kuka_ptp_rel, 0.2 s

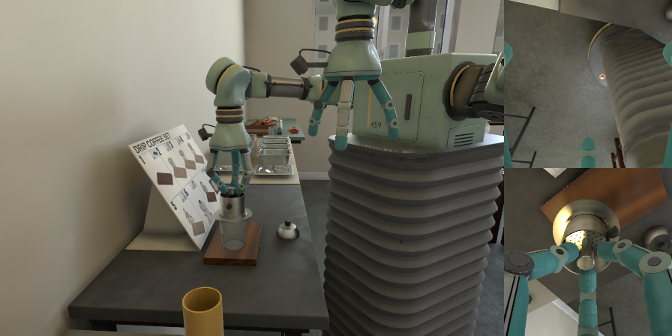R joints 95 21 -91 92 -121 110 39, 516 -69 166, 0 0 -100, -100 8 0, 22, tips 0 -19 147, 17 9 147, -17 9 146. L joints 115 39 -87 119 -105 119 -38, 385 158 305, 0 0 -100, 18 -98 0, 142, tips 0 82 147, 71 -41 147, -71 -41 147. Torso joints 345. Base. Camera 765 571 386, -41 -88 -25, -90 43 -2

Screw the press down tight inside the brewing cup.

R: PTP_REL {A1 1.84, A2 -0.22, A3 -2.89, A4 0.06, A5 3.05, A6 -3.14, A7 -22.50}
R: GRIP(22.5)
